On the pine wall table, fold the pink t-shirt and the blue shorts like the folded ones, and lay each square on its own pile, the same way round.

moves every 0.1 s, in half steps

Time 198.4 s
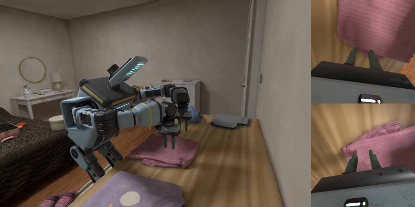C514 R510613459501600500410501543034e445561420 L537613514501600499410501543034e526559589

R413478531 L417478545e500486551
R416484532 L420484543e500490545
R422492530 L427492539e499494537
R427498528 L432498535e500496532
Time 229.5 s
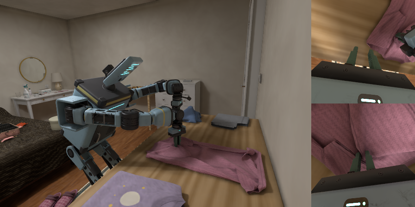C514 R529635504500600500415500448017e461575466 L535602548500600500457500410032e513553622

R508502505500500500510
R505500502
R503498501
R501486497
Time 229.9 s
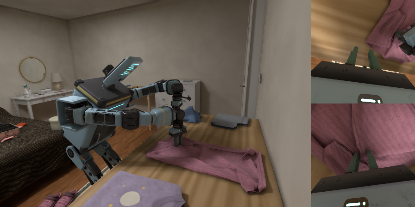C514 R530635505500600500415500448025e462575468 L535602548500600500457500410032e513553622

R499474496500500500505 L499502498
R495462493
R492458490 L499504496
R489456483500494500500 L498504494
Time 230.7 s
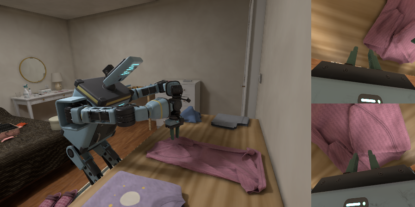C514 R523616494500600500421500439030e458565454 L533605543500600500457500410032e514554619

R456452431500486500500 L486518469
R453458428501486502500 L483518468
R453464428501486502500 L483520466
R454474430501484502500 L485520465
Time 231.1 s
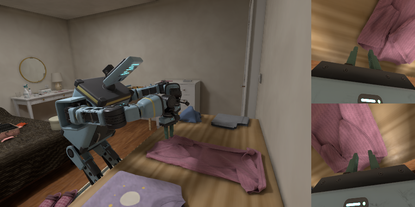C514 R513608478501600500428500431030e449561438 L529609536500600500457500410032e516555613

R455480432501482502500 L485522467
R453484432500482500500e449488440 L485522467e507504469
R449486434498482501500 L485524465e505504468
R446488433498480501500 L481526462e504506466
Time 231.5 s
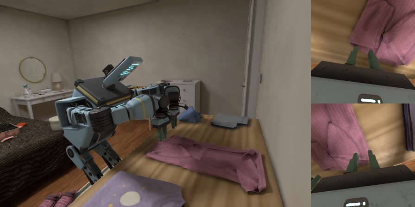C514 R502604464500600500438500421030e438559424 L526614528500600500457500410032e517556606

R446492431501480502500 L481530462
R445492429501482502500 L482530460
R442492428501482502500 L482532458
R440494427500480500500 L480534458
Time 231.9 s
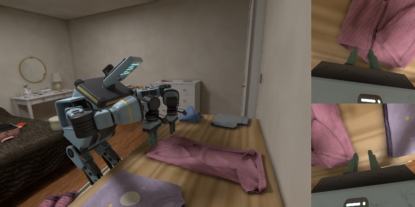C514 R490602448500600501451501413030e424560413 L522621520500600500457500410032e518559598

R441498430500482500500 L480532460
R462500457498488501500 L488520475
R486500486
hold
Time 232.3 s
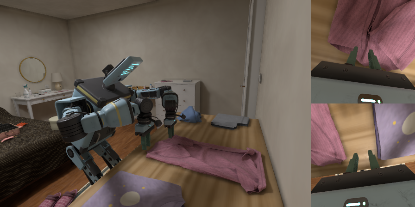C514 R483602440500600500457500410030e414561408 L519625515500600500457500410032e518562592

hold
hold
hold
L503504501502500499500
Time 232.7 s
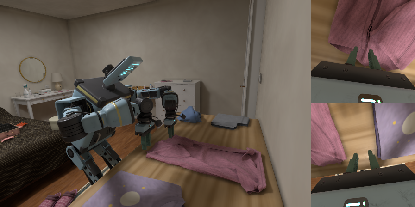C514 R483602441500600500457500410030e414561408 L520625515500600500457500410032e518562592

L503510503504500499500
L503518501506500498500
L504524500506500498500
L505528502506500498500e499506487
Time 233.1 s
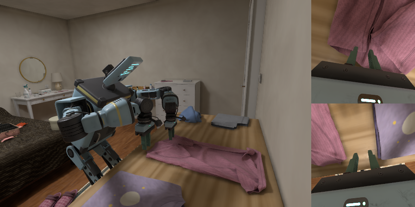C514 R483602441500600500457500410030e414561408 L520629516502600504457504410032e518563591

L503532503506500498500e499506487
L500534500503500497500e499510487
L500536500
L500532500
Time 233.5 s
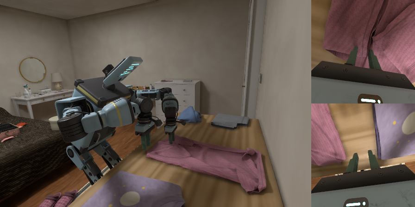C514 R483602441500600500457500410030e414560408 L521636516503600506457507410032e517565588

L501528502
L500516500
L501510502502500499497
hold
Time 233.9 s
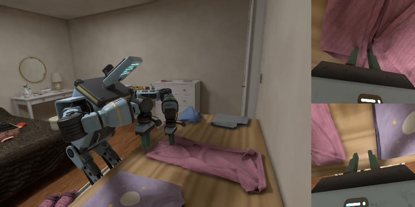C514 R483602441500600500457500410030e414561408 L520638516503600506457507410029e517567588

hold
R502500499
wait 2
L501510502503500501503
hold
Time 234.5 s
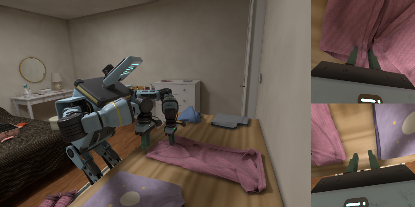C514 R483602441500600500457500410030e414561408 L521638516503600506457507410031e517567588

hold
L501510502500500500497
hold
L501510502502500499495
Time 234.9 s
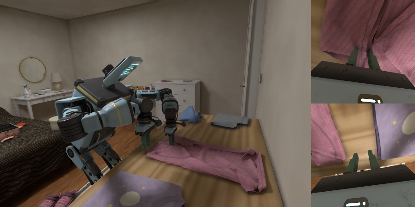C514 R483602441500600500457500410030e414561408 L520638516503600505457506410024e518567589

L500508500
L499506498502500499495
L499506496
L499506496502500499494
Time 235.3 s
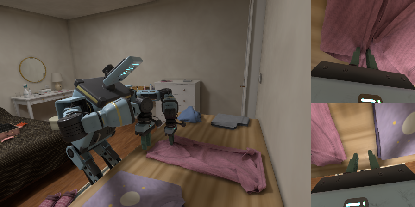C514 R484602441500600500457500410030e414561408 L520638515503600506457506410014e517567588

L498506494
L499506496500500500496
L496506495
L496506495501500502497
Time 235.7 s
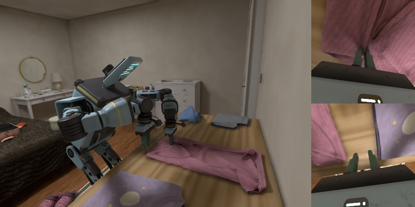C514 R484602441500600500457500410030e414561408 L520638514503600506457507410006e517567587

L495506493
L498506494
L498508494500500500500
L496508495
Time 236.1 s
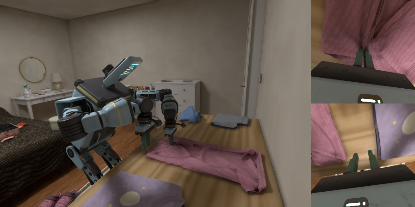C514 R483602441500600500457500410030e414561408 L519638513503600506457507410006e517567585

hold
hold
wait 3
L499496498
L500484500496498501500
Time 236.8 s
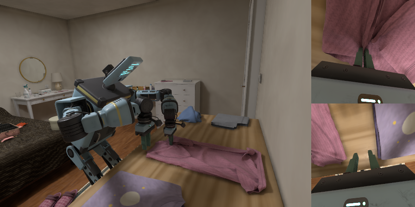C514 R484602441500600500457500410030e414561408 L519637513503600506457507410006e517567585

L500472500494498502500
L501462502494498502500
L503460501495496504500e501476513
L503460501495496504500
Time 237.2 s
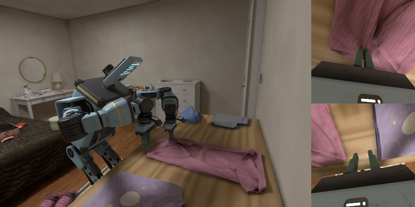C514 R484602441500600500457500410030e414561408 L520629513501600502459502409006e517564588

L503464501496498501500
L501474502496498501500
L501486502
hold
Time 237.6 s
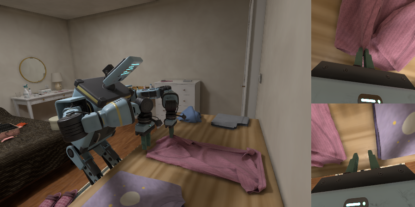C514 R484602441500600500457500410030e414560408 L520625513500600500460500408005e517561590

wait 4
L499510498502502499500
L499522496
L496532495502502499500
L496538495502502499500
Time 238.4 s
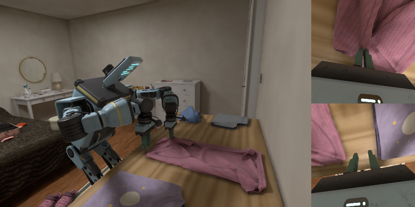C514 R484602440500600500457500410030e414560408 L519629513500600501459501409005e517563589

L495540493502502499500
L495538493502502499500
L496534495502504499500
L497528497
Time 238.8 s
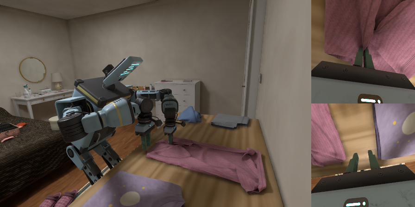C514 R484602440500600500457500410030e414560408 L518637511501600503457503410005e517568586

L499516498
hold
hold
L500508500500500500500
hold
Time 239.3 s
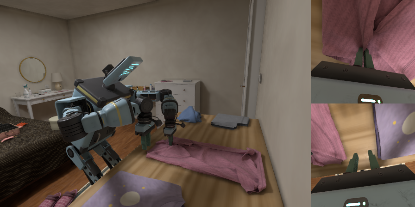C514 R483602441500600500457500410030e414561408 L518638511501600503457503410006e517568586

L501508502500500500507
L503508507502500499500
L505508513502500499511
L506508517e502496510
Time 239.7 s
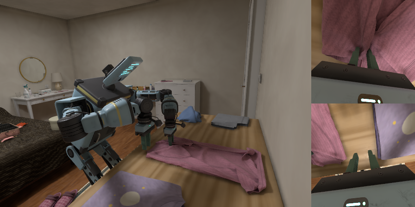C514 R483602440500600500457500410030e414561408 L519638512502600503457503410023e517568586

L506506515498500501511
L508506514
L507506512499500503511
L505506513
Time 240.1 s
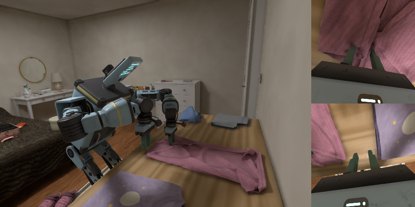C514 R483602441500600500457500410030e414561408 L520638515501600501457502410044e518568590

L505506513500500500510
L505506513500500500500
L505506513500500500511
L508506514
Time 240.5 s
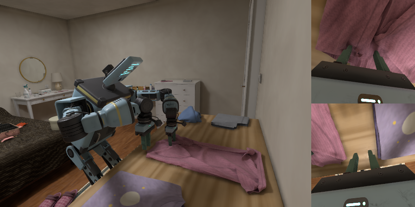C514 R483602441500600500457500410030e414561408 L521638517501600501456501410064e518568592

L508506514501500502511
L506506515
L504506511
hold
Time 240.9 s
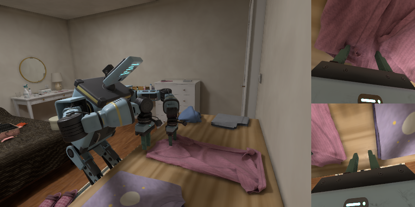C514 R483602440500600500457500410030e414561408 L522638519500600501456501410075e518568594

L502506506
hold
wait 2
L503500501498498501500
L502496499498498501490
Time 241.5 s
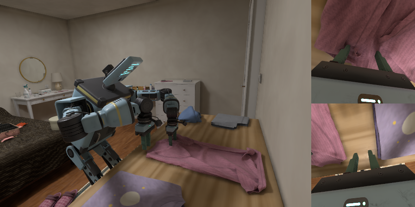C514 R483602440500600500457500410030e414561408 L522638519500600501457501410075e518568595

L503496503498500501490
L504498505500500500490
L503500507500500500490
L503500507500500500490
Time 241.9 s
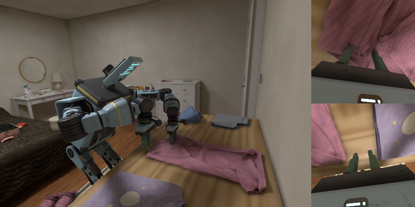C514 R484602441500600500457500410030e414561408 L523637520500600500457500410055e518568596

L505500507500500500490
L505500507500500500490
L505500507500500500490
L503500507500500500490
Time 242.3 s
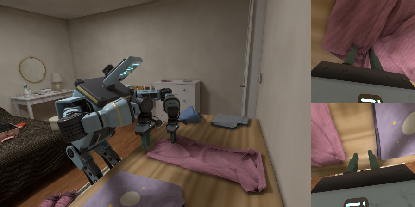C514 R484602441500600500457500410030e414561408 L524637522500600500457500410035e518568598

L503500507500500500490
L503502507500500500490
L505502507500500500490
L505500507500500500490
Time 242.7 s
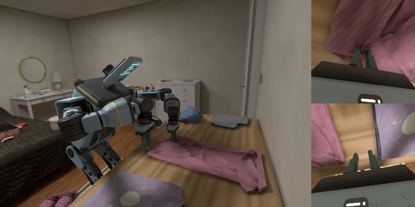C514 R484602441500600500457500410030e414561408 L525637523500600500457500410015e518568599

L504500505500500500492
L501500502500500500493
L500502500500500500495
hold
hold
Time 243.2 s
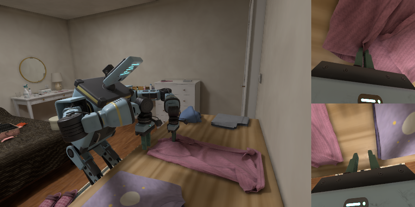C514 R484602440500600500457500410030e414561408 L525637524500600500457500410005e518568600

hold
hold
L501500502
hold
hold
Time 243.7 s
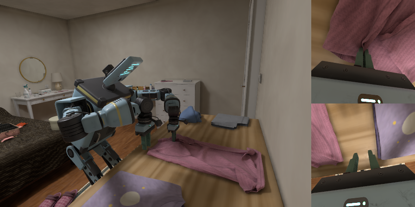C514 R484602440500600500457500410030e414561408 L525637524500600500457500410004e518568600

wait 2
L500500500
L499494498
L499488496500498500500
L500484494500496500500e500482494
L499482492500496500500e500484494
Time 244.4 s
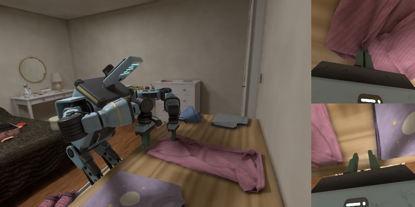C514 R484602441500600500457500410030e414561408 L525635523500600500458500409004e518566599

L500482494500496500500
L499486496
L499490498
hold
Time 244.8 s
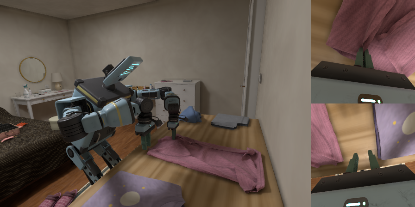C514 R484602441500600500457500410030e414561408 L525632522500600500460500409004e518565598

hold
hold
R501500502502500499496
R504508516504500499500
R510518532507500497492
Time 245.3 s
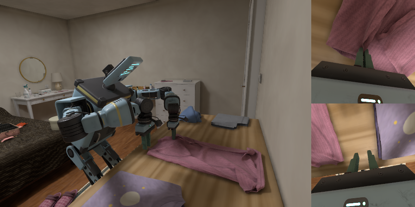C514 R484603442501600501457501410026e414561408 L525632522500600500460500409004e518565598

R513524546509500496500
R516526554511500496493e516508507
R518530559512500493500e516514507
R521534565514500492494e518524508
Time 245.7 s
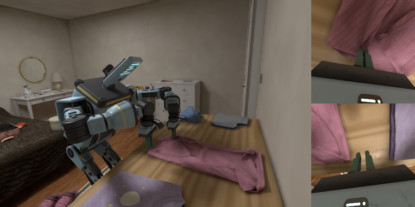C514 R487609453504600509457510410014e418564410 L525632522500600500460500409004e518565598

R521538571516500492500e524528512
R522538575516500492494
R524538579518500491500 L500500500500498500500
R524540585518500491500
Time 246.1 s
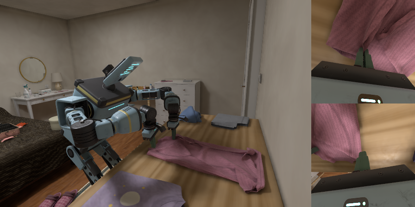C514 R492617469510597521458523412000e424570413 L525632522500600500460500408004e518565598

R527540592516500492500
R528540596515500494500
R529540592515500494500e541530535
R526538580514500492500
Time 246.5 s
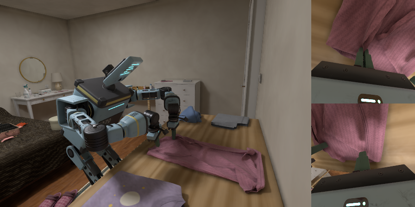C514 R498626489514594532459535415000e433578420 L525632522500600500460500408004e518565598

R518534557512500493500
R511532534510500494500
R506528515
R503524507
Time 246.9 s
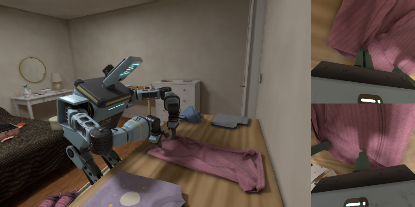C514 R501633498518591538461542418000e435584423 L525632522500600500460500408004e518565598

R501520504
R501518502
R500516500
R500512500
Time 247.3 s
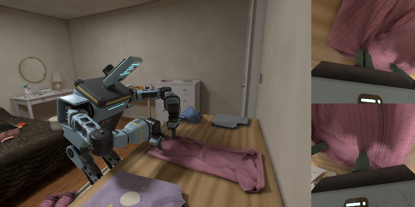C514 R502636498519591538461543418000e435586424 L525632522500600500460500408004e518565598

R500510500
hold
hold
L503500503500500500509
L507498506
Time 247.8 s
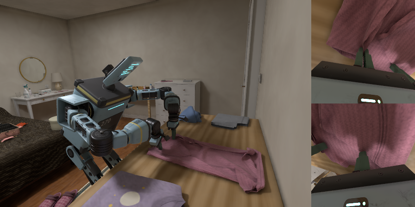C514 R502636498519590538461543418000e435586424 L525632523500600500460500408004e518565599

L511496511500500500509
L511496513
L514496514
L514496514
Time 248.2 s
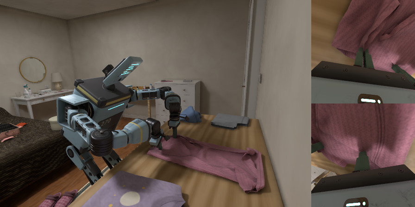C514 R502636498519590538461543418000e435586424 L527631525500600500460500408005e518565601

L515494516
L513494517
L513496517
L512496515502500499509
